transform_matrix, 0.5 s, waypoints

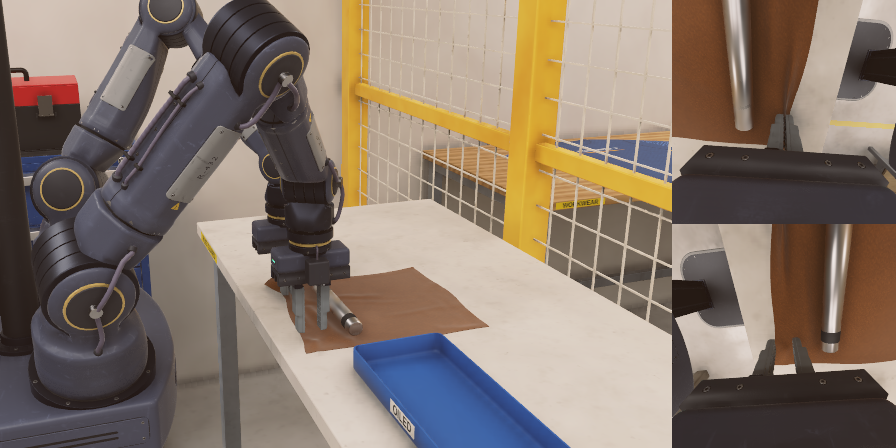R 384 -76 28, 0 0 -100, 100 -1 0, 24. L 398 97 18, 0 0 -100, -100 1 0, 2. Base. Camera 49 -1123 531, 32 90 -30, 94 -34 0
right matrix: 0.013 1.000 0.003 0.384 1.000 -0.013 -0.001 -0.076 -0.001 0.003 -1.000 0.028; gripper: 0.024
left matrix: -0.013 -1.000 0.004 0.398 -1.000 0.013 -0.002 0.097 0.002 -0.004 -1.000 0.018; gripper: 0.002
base: 0.000 0.000 0.000

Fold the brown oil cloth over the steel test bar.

right matrix: 0.013 1.000 0.003 0.387 1.000 -0.013 -0.001 -0.075 -0.001 0.003 -1.000 0.013
left matrix: -0.013 -1.000 0.004 0.398 -1.000 0.013 -0.002 0.097 0.002 -0.004 -1.000 0.017; gripper: 0.000
